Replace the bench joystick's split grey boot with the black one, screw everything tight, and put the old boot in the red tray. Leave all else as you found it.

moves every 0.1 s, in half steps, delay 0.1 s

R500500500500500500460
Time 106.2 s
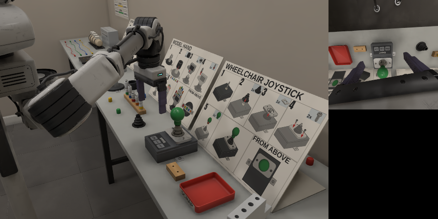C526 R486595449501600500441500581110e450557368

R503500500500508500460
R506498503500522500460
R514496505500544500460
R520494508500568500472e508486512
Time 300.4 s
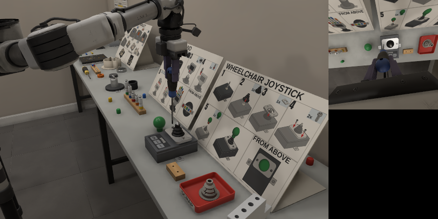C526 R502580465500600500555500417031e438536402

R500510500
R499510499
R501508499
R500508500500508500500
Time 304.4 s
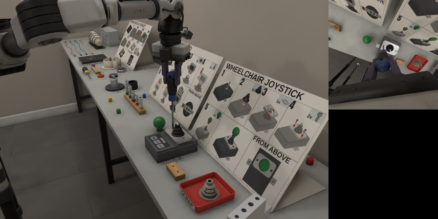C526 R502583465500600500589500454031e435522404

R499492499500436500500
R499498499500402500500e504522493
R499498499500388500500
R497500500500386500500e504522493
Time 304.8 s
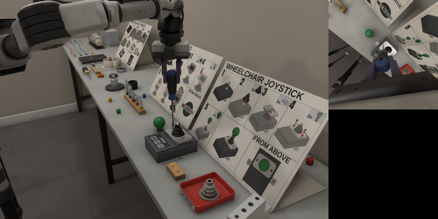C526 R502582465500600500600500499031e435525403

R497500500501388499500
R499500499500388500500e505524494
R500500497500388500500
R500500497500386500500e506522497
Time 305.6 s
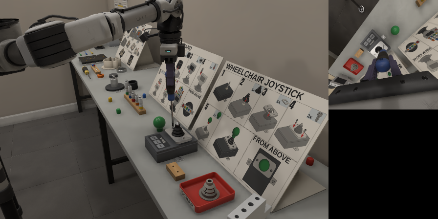C526 R501582465500600500501500600031e437534401

R501500499501386499500e503518497
R501500499500388500500
R501498499499388499500e504514501
R501500499500386500500e503514500
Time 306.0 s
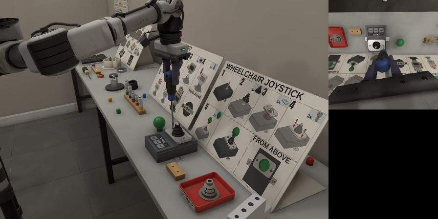C526 R502582464500600500430500571031e438538401

R503500500500386500500
R503500500500386500500e503514500
R501500501501388499500e500498500
R501500501501388499500e494478500
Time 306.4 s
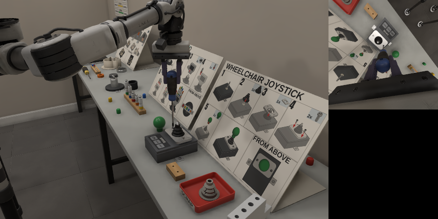C526 R502582464500600500400500501031e439542401

R501498501500386500500
R501498501499386499500e503502503
R502500504501386499500
R501500501501410499500e501508499
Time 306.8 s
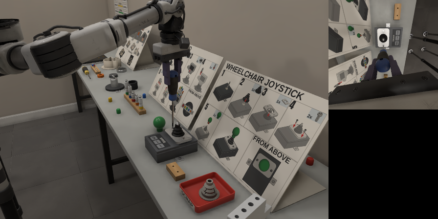C526 R502582465500600500429500430031e439540402

R500500500500452500500
hold
hold
hold
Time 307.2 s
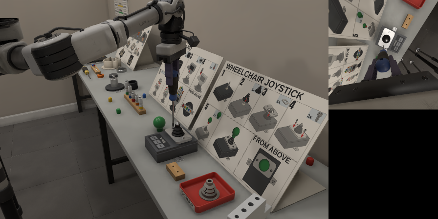C526 R502582465500600500454500411031e439541402

R499506501
R499512501500506500500
R500510500500544500500
R499504499500584500500e497490500
R500504497501610501500
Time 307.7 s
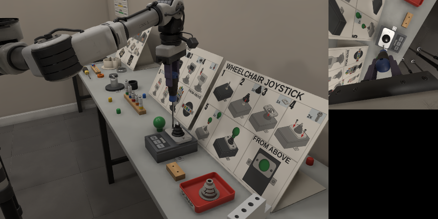C526 R502583465500600500445500417031e439542402

R499504499501616501500e494486497
R499504499500616503500
R499504501499616501500e496484499
R497504500500616500500e494484497
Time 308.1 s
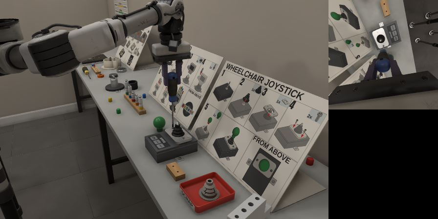C526 R502583464500600500402500478031e438539401

R497504500500616500500
R499504499501616501500e493482499
R499504501501616501500
R499504501501616501500e493476502
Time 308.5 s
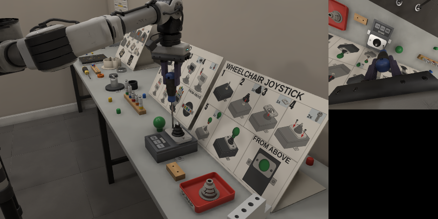C526 R501583464500600500416501554031e437536401

R500504503500616500500
R500504503501616501500
R500504503500616500500e496482502
R500504503500616500500e494476503
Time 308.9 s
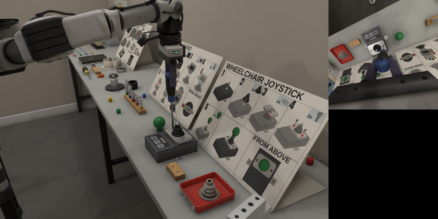C526 R501583465500600500480500598031e436531402

R500504503500616500500e493472505
R500504503500616500500
R500504503500616500500
R501504501500616500500e500502500
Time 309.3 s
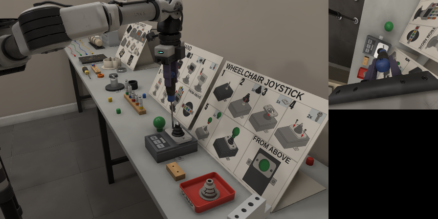C526 R501583465500600500556500583031e435526403

R501504501500614500500
R504504501501614501500
R503504500500616500500e503504500
R503504500500616500500
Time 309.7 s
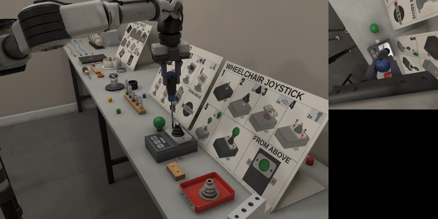C526 R501583465500600500598500518031e435525403

R501504501500608500500
R503504500500572500500
R501504501500532500500
hold
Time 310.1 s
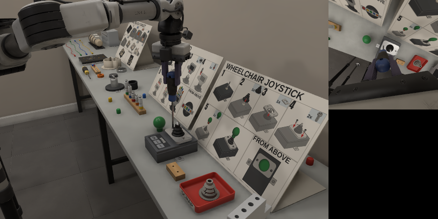C526 R502583466500600500588500452031e436525404

R500504500
hold
R500500500
R501494499
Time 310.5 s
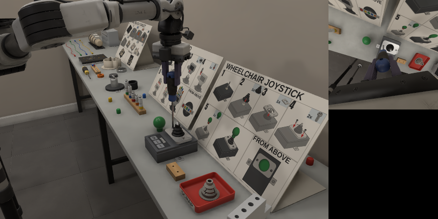C526 R502583466500600500586500449031e436524404

R501490499500476500500
R499492499500434500500e500506497
R497498500500400500500e503518494
R497500500500388500500
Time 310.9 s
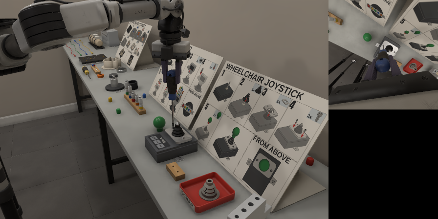C526 R502582465500600500597500475031e436525404

R499500499500388500500e505526494
R499500499500388500500
R499498499500388500500e504522496
R499500499501388501500e504522496
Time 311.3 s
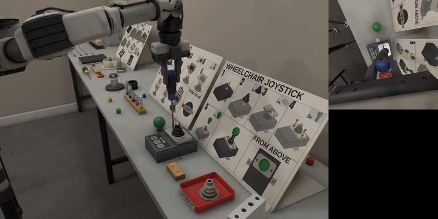C526 R501582465500600500586500550031e436530402

R499500499500386500500
R499500499500386500500e504522496
R499500499500386500500e503518497
R501500499500388500500
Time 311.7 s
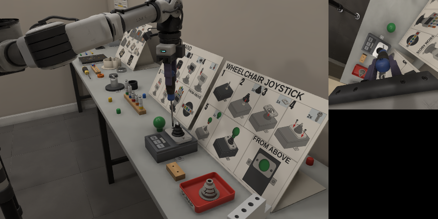C526 R501582465500600500525500597031e437535401

R501500499500388500500e504520498
R501500499500388500500e503512500
R503498497500386500500
R501500499500386500500e503516500
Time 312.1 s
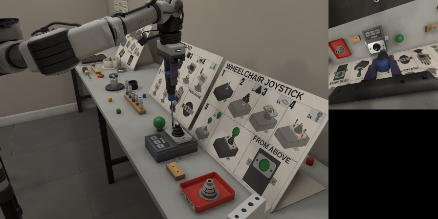C526 R501582465500600500450500587031e438538401

R503500500501386499500
R501500499501388499500e503512500
R503498500500388500500e499488501
R501500501500386500500e497476503
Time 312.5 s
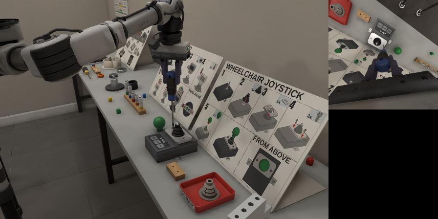C526 R502582464500600500403500526031e439542401

R501500501500386500500
R501500501501386499500e503510500
R501500501501388499500
R501498501501388499500e503512500
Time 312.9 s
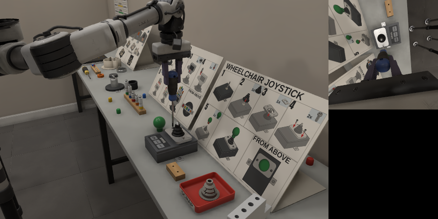C526 R502582465500600500414500450031e439540402

R500502503500410500500
R501510501500452500500
R500512500500508500500
R499508499500564500500e494494495
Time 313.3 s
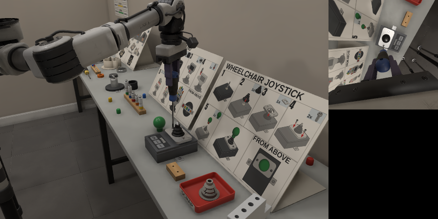C526 R502583465500600500448500415031e440543402

R499504499500598500500e496484499
R499504499500612500500
R499504499500614500500e496488499
R499504499500614500500
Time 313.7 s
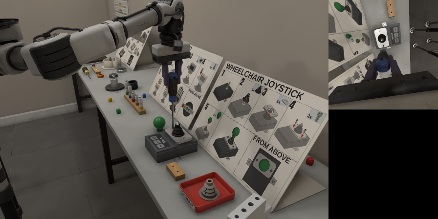C526 R502583464500600500407500464031e439541401

R499504499501614501500e496484499
R500504500501614501500
R499504501501616501500e496484499
R499504501500616500500
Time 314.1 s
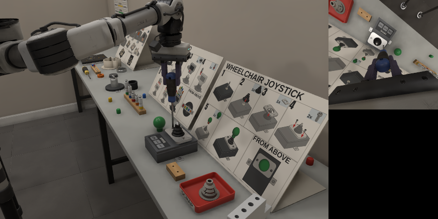C526 R502584464500600500408500539031e438538401

R499504501500614500500e494480500
R499504501501614501500
R499504501501614501500e494482500
R500504503500614500500
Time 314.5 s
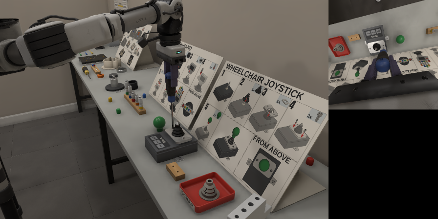C526 R501584465500600500463500593031e437535401

R500504503500614500500
R500504503500614500500
R500504503500614500500
R500504503500616500500e496486502
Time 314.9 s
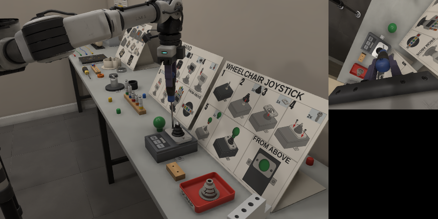C526 R501584465500600499539501592031e437532402

R501504501500616500500e494478503
R501504501501614501500
R501504501500614500500e495474506
R501504501500614500500
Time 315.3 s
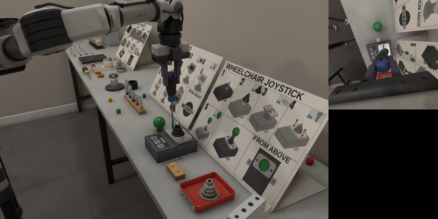C526 R501584465500600500592500538031e436528403

R501504501500614500500e493472507
R503504500500614500500
R503504500500592500500e495476509
R503504500500550500500
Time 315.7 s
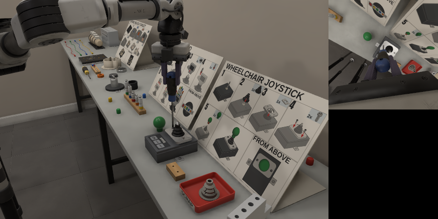C526 R502584465500600500593500462031e435522404

hold
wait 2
R501498499
R501492499501494499500
R500490500501456499500
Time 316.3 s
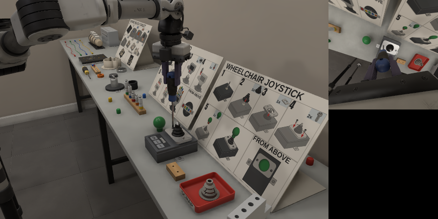C526 R502584466500600499587500451031e435521405

R497494500500416500500e504518493
R497498500500392500500
R497500500500388500500e505524494
R499500499500386500500
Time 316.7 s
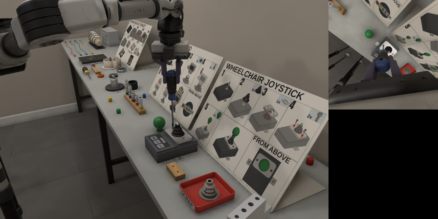C526 R501582465500600500600500496031e435524404

R499500499500386500500e505524494
R499500499500388500500
R499500499500388500500e504520496
R500500497500388500500
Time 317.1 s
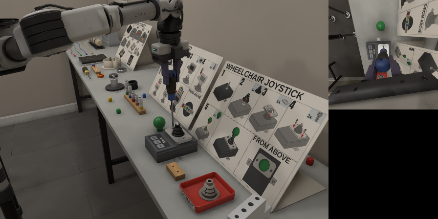C526 R501582465500600500573500568031e436529402

R500500497500386500500e504522496
R500500497500386500500
R501500499500386500500e504518498
R501500499500388500500
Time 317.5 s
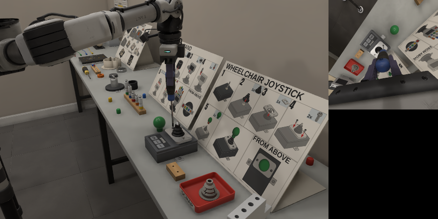C526 R501582465500600500504500600031e437534401

R501498499500388500500e503514500
R501498499500386500500
R503500500501386499500e504518498
R503500500501386499500e503518497
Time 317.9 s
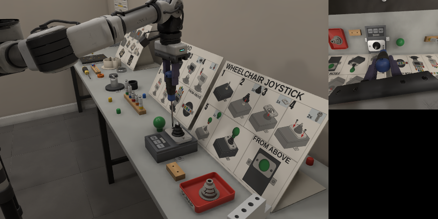C526 R501582464500600500432500573031e438538401

R501500499500388500500e503512500
R500500500500388500500
R501500501500388500500e504514501
R503500503500386500500e499490501
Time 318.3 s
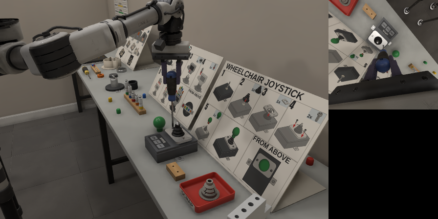C526 R502582464500600500400500504031e439541401

R503500503500386500500e496478502
R501498501501386499500e497490500
R501500501501394499500
R500508500501430499500
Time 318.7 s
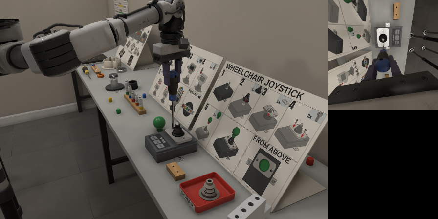C526 R502582465500600500427500432031e439539402

R499512501500478500500
R499508499500538500500e496496496
R500504500500584500500e496484499
R499504499500610500500
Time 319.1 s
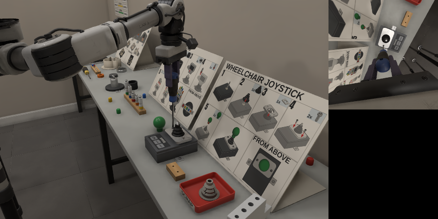C526 R502584465500600500442500418031e439541402

R500504500499614501500e496488499
R499504499500614500500e494486497
R499504499501614501500
R499504499501614501500e493480499
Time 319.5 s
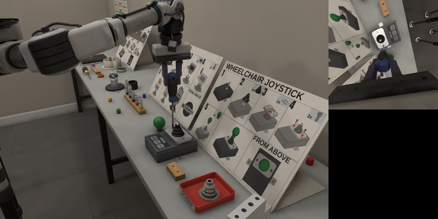C526 R502584464500600500402500481031e438538401

R499504501501614501500
R499504501500616500500
R499504501500616500500e496482502
R499504501501614501500
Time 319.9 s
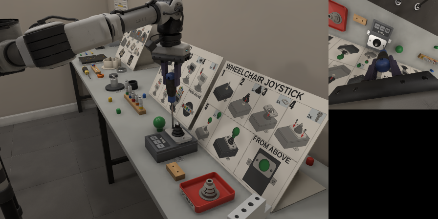C526 R501584464500600500417501556031e437534401

R499504501501614501500
R500504503500614500500
R500504503500614500500
R500504503500614500500
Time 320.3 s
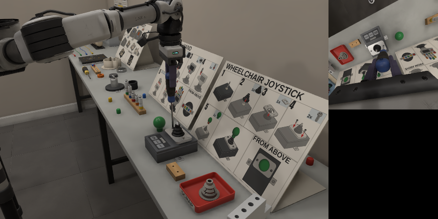C526 R501584465500600500482500598031e436531402

R500504503500616500500e494478503
R500504503500616500500
R500504503500614500500e495472506
R503504503500614500500e497488503
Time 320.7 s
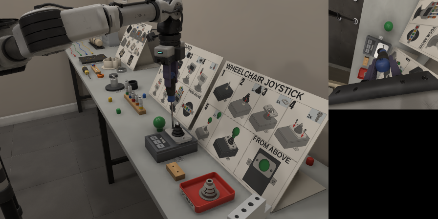C526 R501584465500600500557500582031e436527403

R503504503500614500500
R504504501500614500500e504514498
R503504500500614500500
R503504500500614500500
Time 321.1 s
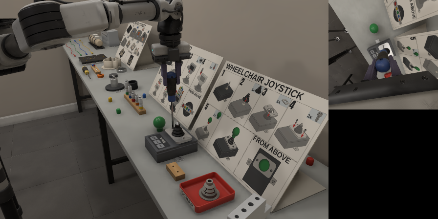C526 R501584466500600499599500517031e436526403

R503504500500606500500e493478505
R501504499500570500500
R500504500500530500500
R500504500
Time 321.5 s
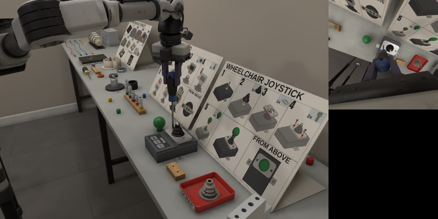C526 R502584466500600500587500451031e435523404

hold
hold
R501498499
R501492499501492501500
R500490500501456501500
